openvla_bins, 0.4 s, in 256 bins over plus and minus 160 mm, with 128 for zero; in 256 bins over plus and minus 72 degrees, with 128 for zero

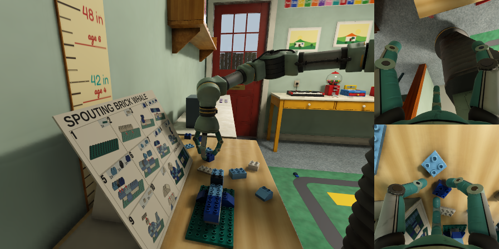R 74 110 761, 0 96 27, 68 20 -70, 46, tips 0 -31 147, 27 15 147, -27 15 146. L 328 -56 236, 0 96 27, -11 -27 96, 142, tips 0 82 147, 71 -41 147, -71 -41 147. Base. Camera 334, 0 -96 -27

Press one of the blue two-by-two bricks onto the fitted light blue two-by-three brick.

129 129 128 128 128 128 65 128 135 128 122 125 128 133 126 128 128 128 128 128 128 128 255 128 128 128 128 128 128 128 128 128 128 128 128
